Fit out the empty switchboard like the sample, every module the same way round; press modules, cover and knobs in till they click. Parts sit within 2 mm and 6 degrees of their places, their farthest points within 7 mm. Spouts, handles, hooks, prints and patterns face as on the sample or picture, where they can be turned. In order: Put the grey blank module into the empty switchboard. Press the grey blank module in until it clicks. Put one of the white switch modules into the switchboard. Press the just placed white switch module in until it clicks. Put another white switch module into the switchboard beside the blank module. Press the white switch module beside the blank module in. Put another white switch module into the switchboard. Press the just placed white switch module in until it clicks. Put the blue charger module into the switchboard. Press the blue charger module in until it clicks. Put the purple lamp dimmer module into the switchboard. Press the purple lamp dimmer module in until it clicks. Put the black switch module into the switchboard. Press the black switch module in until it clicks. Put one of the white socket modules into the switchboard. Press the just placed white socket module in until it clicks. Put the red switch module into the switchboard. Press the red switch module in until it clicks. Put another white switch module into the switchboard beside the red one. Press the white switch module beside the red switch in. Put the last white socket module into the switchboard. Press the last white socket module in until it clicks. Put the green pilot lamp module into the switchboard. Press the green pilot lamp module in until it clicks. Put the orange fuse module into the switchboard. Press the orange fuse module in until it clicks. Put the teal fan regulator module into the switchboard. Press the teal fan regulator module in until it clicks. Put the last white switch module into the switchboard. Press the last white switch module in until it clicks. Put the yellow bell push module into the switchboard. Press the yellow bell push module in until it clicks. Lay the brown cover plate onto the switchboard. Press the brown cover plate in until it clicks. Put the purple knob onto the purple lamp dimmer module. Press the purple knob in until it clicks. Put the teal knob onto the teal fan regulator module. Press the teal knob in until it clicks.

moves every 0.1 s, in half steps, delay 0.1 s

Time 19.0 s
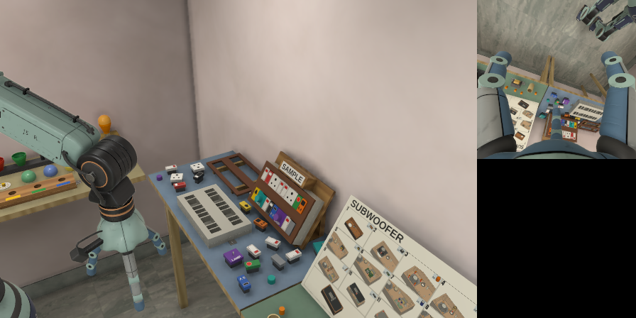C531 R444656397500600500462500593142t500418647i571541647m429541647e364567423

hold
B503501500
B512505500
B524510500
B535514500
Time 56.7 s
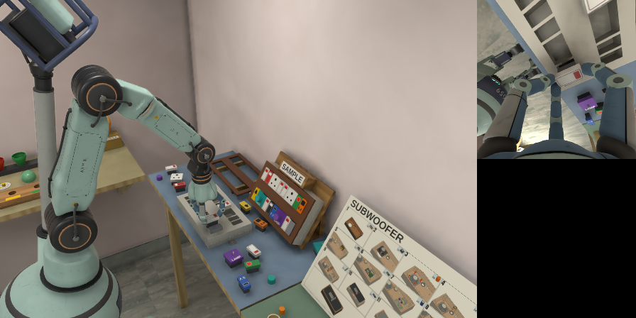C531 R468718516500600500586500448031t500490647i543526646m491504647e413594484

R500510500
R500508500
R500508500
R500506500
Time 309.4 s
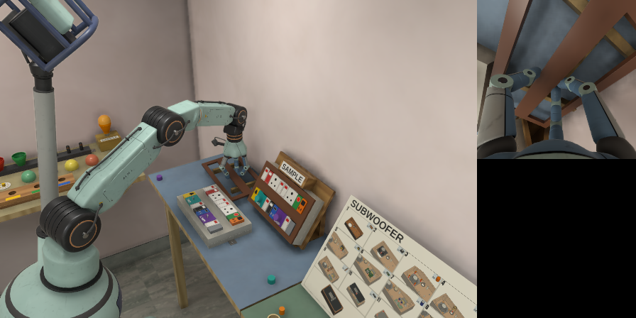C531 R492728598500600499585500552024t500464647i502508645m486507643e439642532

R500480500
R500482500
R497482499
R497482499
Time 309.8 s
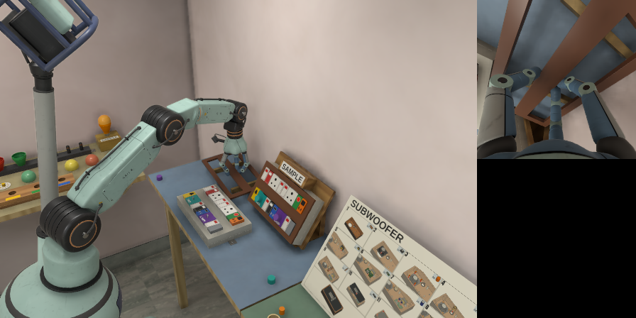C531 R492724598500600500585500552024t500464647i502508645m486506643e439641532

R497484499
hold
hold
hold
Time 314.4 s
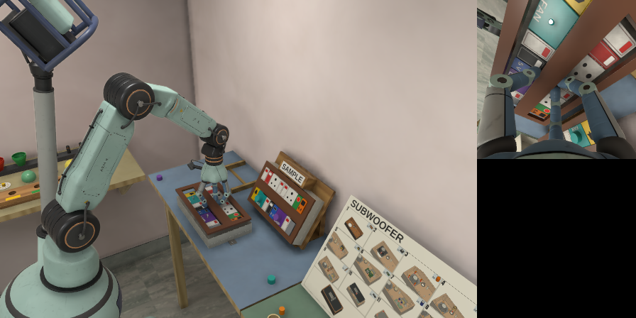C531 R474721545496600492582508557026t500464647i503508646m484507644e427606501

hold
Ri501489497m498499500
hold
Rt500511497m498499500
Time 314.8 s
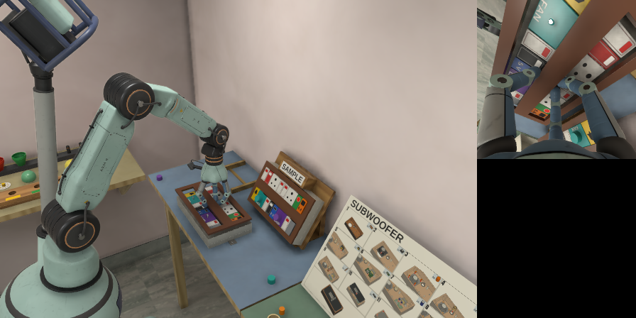C531 R474721545496600492582508557027t500463647i504508646m483507644e427606501

R502500499
R504500499500502500500
hold
hold
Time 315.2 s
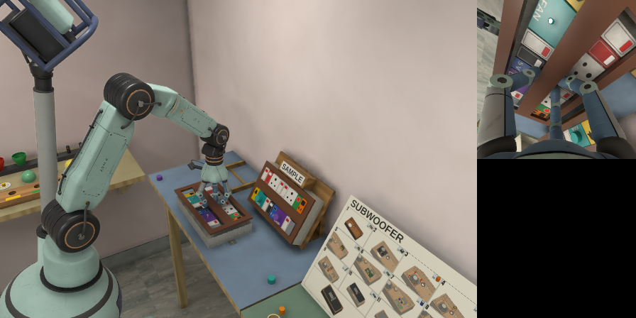C531 R474721545496600492582508557028t500463647i505508646m482508644e427606501

hold
R501500497500508500500
R501500497500512500500
R502500499500510500500
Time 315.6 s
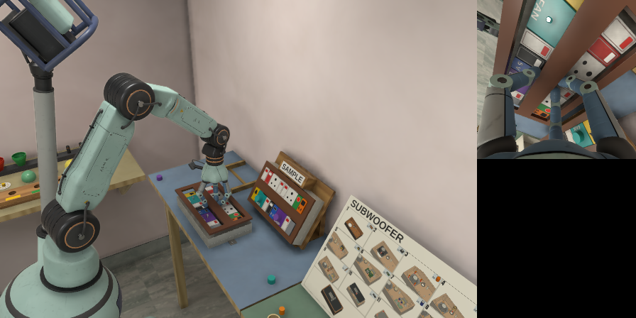C531 R474721544496600493584508553028t500463647i505508646m482508644e427606501

R502500499
Ri499490498m499499500
hold
hold
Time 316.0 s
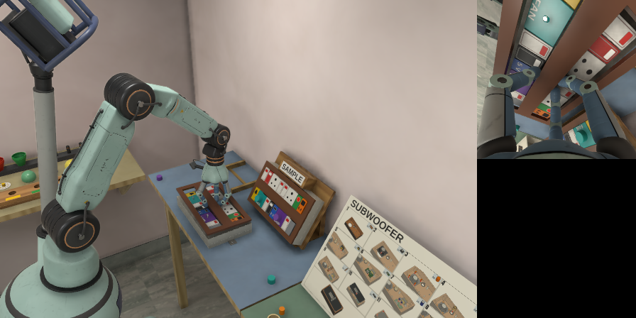C531 R474721544496600493586508551028t500463647i505508646m482508644e427606501

R500500500500498500500
R500500500502498499500
R499500498504498499500
R499500498504500500500
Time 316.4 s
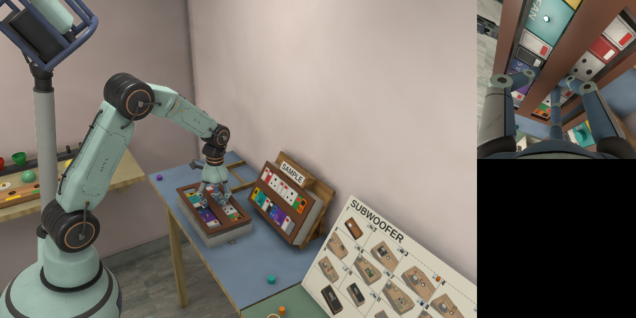C531 R474721544496600494585507552028t500463647i505508647m482508644e427605501

R499500498505500502500m500499500
R501500497505500502500
R501500497505500502500
R500502500505500502500
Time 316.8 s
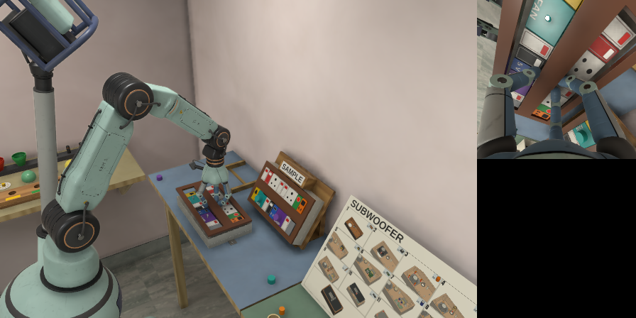C531 R474721544495600498585505552028t500463647i505508647m482508644e426605499

hold
R500500500
hold
hold
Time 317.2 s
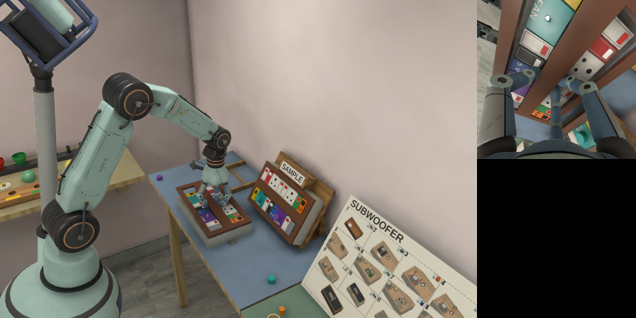C531 R474721544494600499585505552028t500463647i505508647m482508644e426605499

Rt500494500i502501500m498501499
hold
Rt500493501
Rt500494500i502501500m498501500
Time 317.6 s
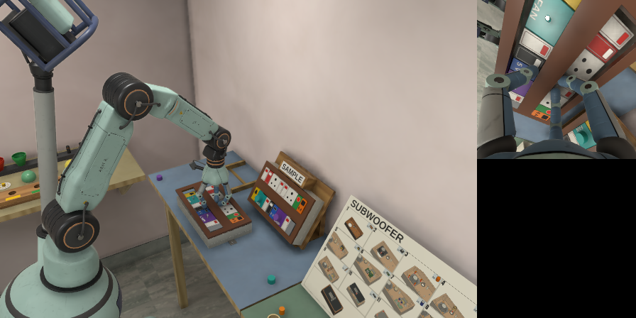C531 R474721544494600499585505552034t500458647i506509647m481509643e427605499

Ri502501500m497502500
Ri502501500
Rt500500499i502501500m496502501
Rt500501500i503499500m497503502
Rt500501500i504498500m499502501
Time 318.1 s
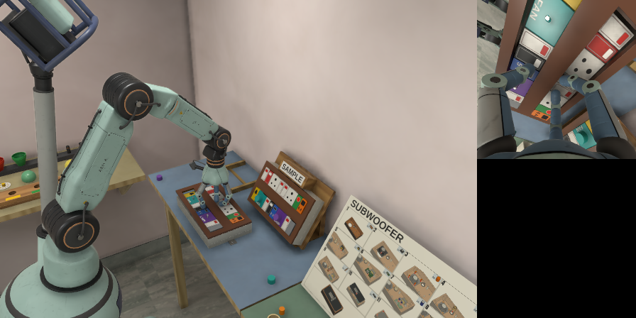C531 R474721544494600499585505552040t500454647i508510646m478511643e427605499

Rm500501501
Ri503499500m500501501
Ri504498500
Rm499501501
R499500507i504498500
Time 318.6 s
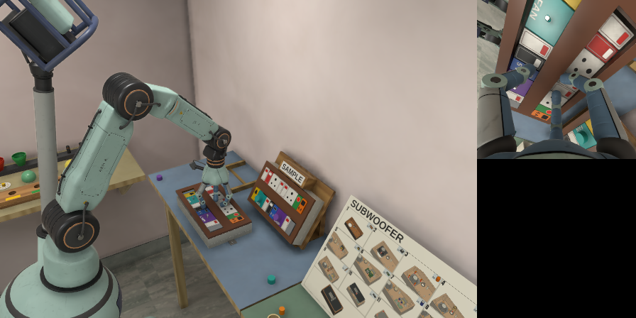C531 R474721544494600499585505552043t500455647i513508646m476513645e427605499

R498500516
R490500528i503500500m499501501
R482500535i502502500
R479500539i501503500
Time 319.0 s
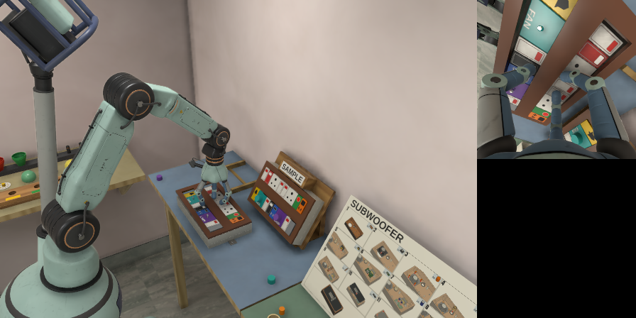C531 R473721548494600499585505552045t500454647i516507646m474514646e427605500

R481502538i501503500
R489504526i502503500m506500499
R499502509i502502500
R503502501i503502500
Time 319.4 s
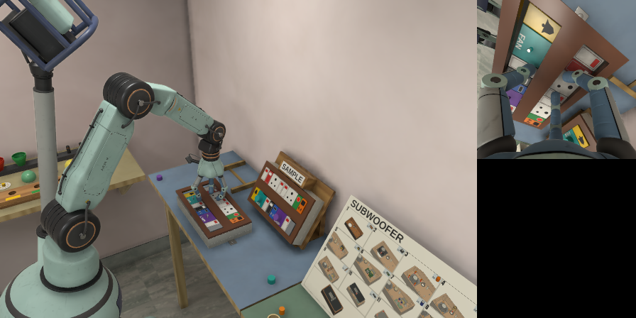C531 R470721554495600499585505552049t500454647i517510646m472514647e426606503

R503502501i503502501
hold
Rm502501500
R498498501
R497496499
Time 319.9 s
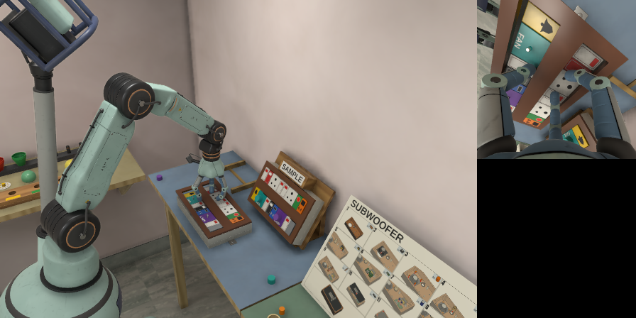C531 R470721554494600499585505552051t500454647i520512647m472513647e426606503

R497496499
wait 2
Ri501500500
hold
R501502502
R500502506
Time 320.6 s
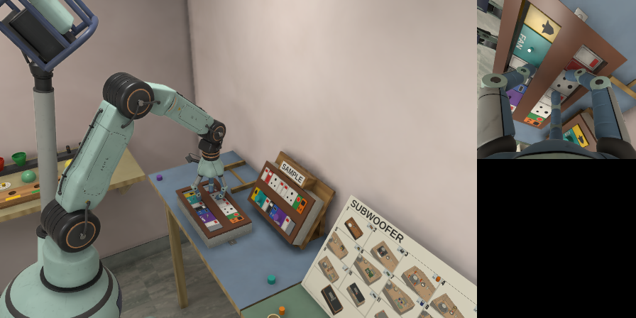C531 R470721554494600499585505552051t500454647i521512647m474514647e426606503

R502502506
R503500503
R505500502
hold
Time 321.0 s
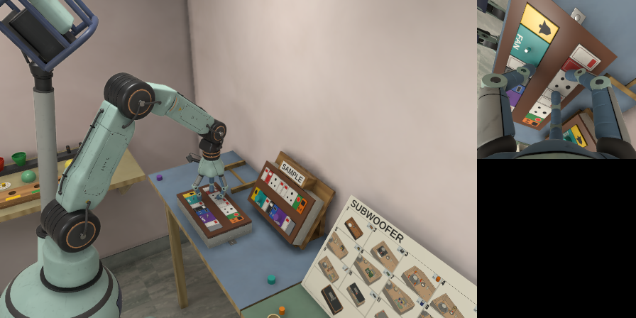C531 R470721555494600499585505552051t500454647i521512647m474514647e426606504

hold
hold
R497498499
R495496498
hold
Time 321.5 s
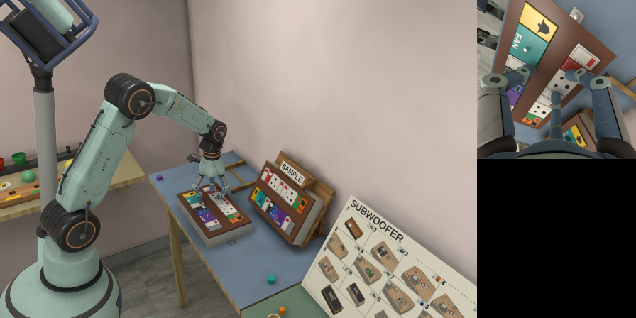C531 R470721555494600499585505552051t500454647i521512647m474514647e426606504

hold
hold
Rt500493500i502501499m496504501
Ri505503501
Rt500493500m496504501
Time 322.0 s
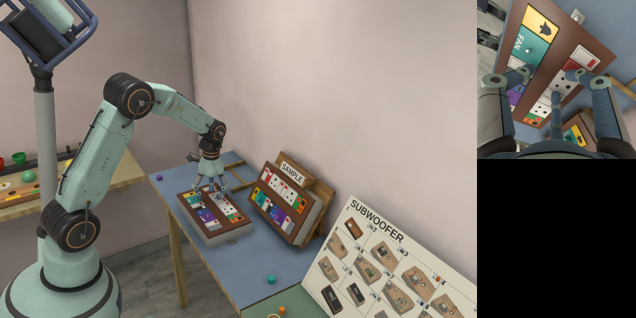C531 R470720555494600499585505552052t500453647i522513647m473514647e426606504

Rt500496500i505503501m495503501
Rt500497500i505503501m495503501
Rt500497500i505503501m495503501
Ri505503501m495503501
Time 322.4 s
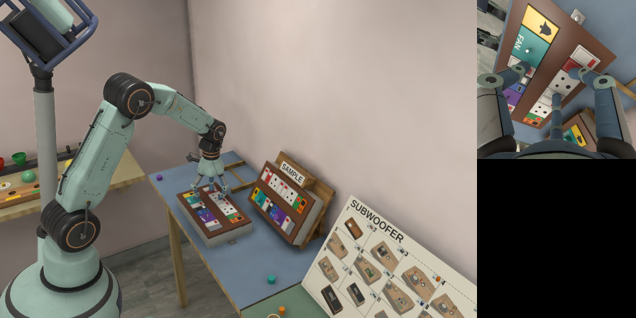C531 R470720555494600499585505552067t500446647i527516648m467519648e426606504

Ri505503501m495503501
Rt500499501i505503501m495503501
Ri505503501m495503501
Rt500499500i505503500m495503500
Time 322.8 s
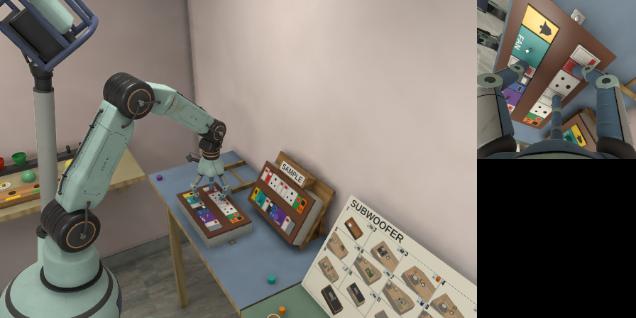C531 R470720555494600499585505552076t500444647i533519649m463522649e426606504

Rt500498500i505503500m495503500
Rt500497500i505503500m495502500
Rt500498500i505503500m495502500
Rt500498500i505503500m495502500
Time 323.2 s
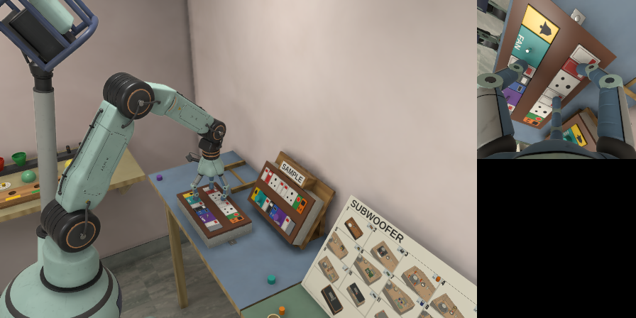C531 R470720555494600499585505552086t500441648i540523650m458524649e426606503

Ri505503500m495502500
Ri505503500m495503500
Ri505503500m495503500
Rt500499501i505503500m495503500
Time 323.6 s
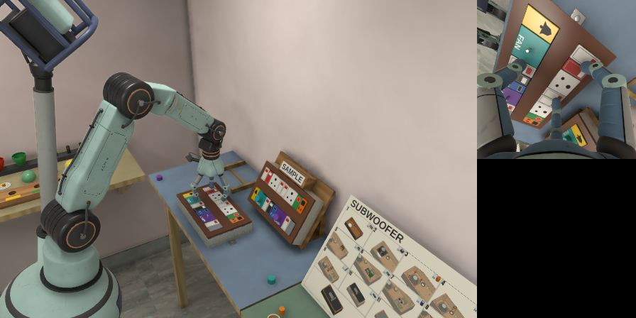C531 R470720555495600499585505552093t500440648i545526650m455525649e426606503

Ri505503500m495504500
Rt500499500i505503499
Rt500497500i505503499m496504499
Rt500500499i502501499m495504500
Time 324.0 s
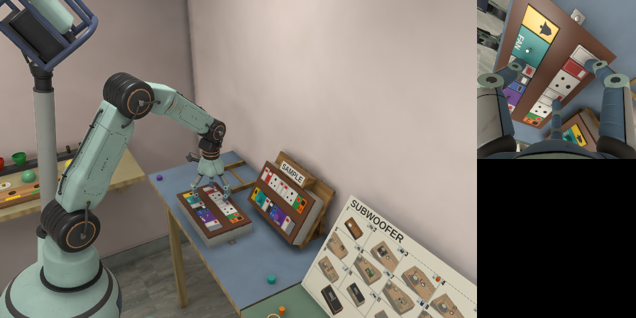C531 R470720555495600499585505552101t500439648i551529650m451528649e426606503

Rt500501501i505503499m495503499
Rt500498500i505503499m495502499
Rt500499500i505503499m495502499
Rt500497500i505503499m495502499
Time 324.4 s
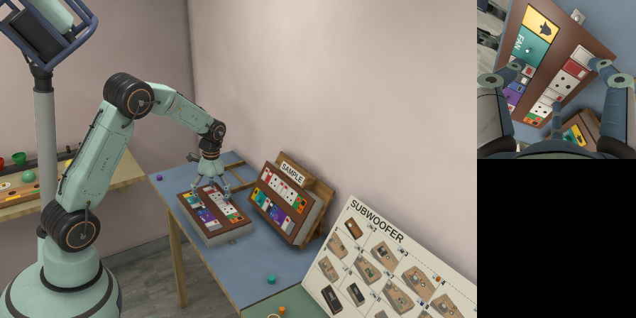C531 R470720555494600499585505552112t500437648i557533648m446532648e426606504

Ri505503499m495503499
Ri505503499m495503499
Rt500498500m496502499
Rt500498500m496502499
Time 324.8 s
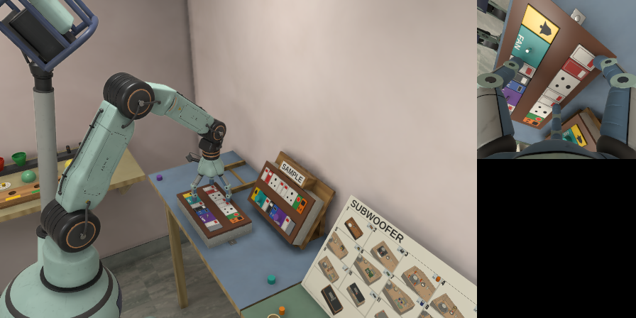C531 R470720555494600499585505552121t500435648i561536647m441534648e426606504

hold
Rt500498500
Rt500498500
Rt500498500
Rt500498500
Rt500498500
Rt500498500
Rt500498500
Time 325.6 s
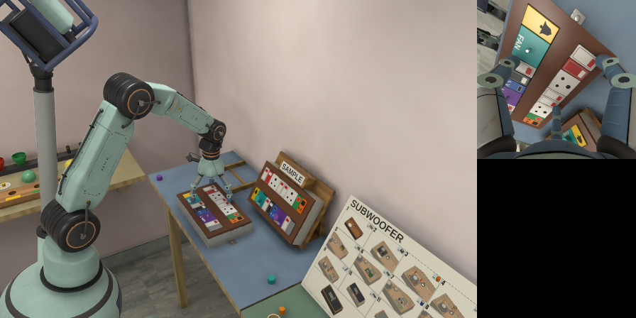C531 R470720555494600499585505552129t500428648i563536647m437536647e426606504

Rt500498500
Rt500498500
Rt500497500
Rt500497499
Rt500497499
Rt500497499
Rt500497499
R500498500t500491498
R500494500501500497500
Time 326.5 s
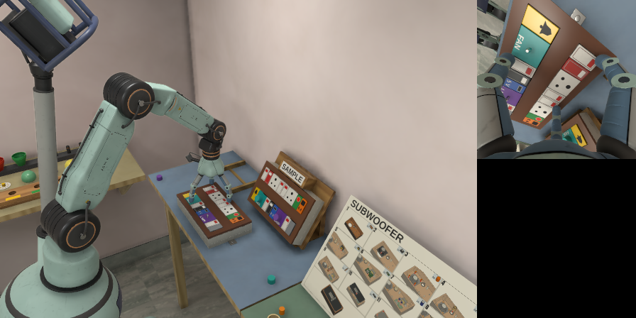C531 R470720555494600499585505552133t500422647i563536647m437536647e426606504

R492492473502502495500
R475494432502504495500
R469498416500506496500
R473504427500506494500
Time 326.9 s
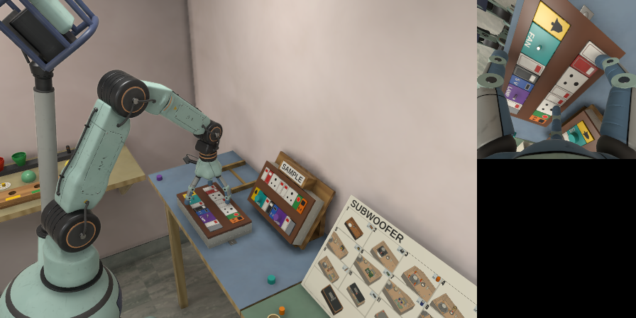C531 R468719549497600501586502551138t500414645i563536647m437536647e422602498

R483510451500504496500
R490514476499502498500
R496520491
R499526498
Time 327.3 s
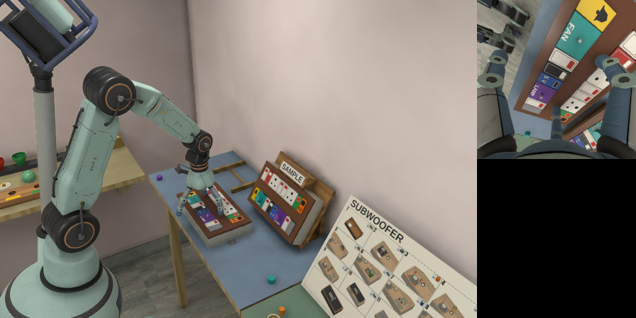C531 R464721537500600501587499549138t500414645i563536647m437536647e418598492

R500528500
R499532498
R500536500m501501501
Ri499500500m501500502
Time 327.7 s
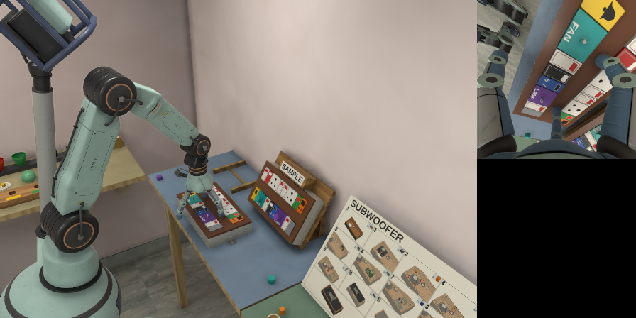C531 R464723537503600502587496548139t500414645i564537646m437536646e418599493

R500516500i498500501m501501503
R502490499m503500504
R502480499i497500502m503500503
R500484500i499500501m501500500
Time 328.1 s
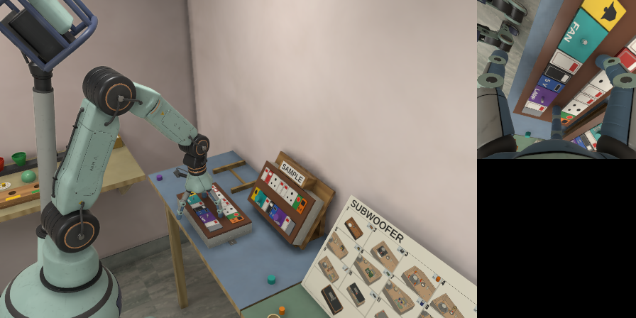C531 R464723537503600501587497548138t500414645i563537646m437537648e418598493

Ri501500500m499500498
hold
Rt500504501i500499499m500499498
Rt500506501i486491501m513492501
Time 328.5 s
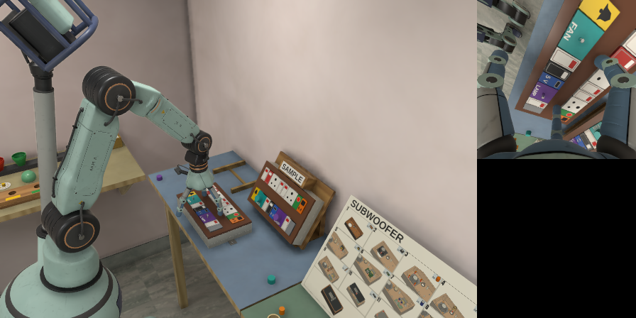C531 R464721537501600501587499548137t500414645i562536647m438536648e418598492

Rt500520506i477486503m523486503
Rt500521506m519488503
Rt500519504i483490502m517490502
Rt500512500i484491500m517490500
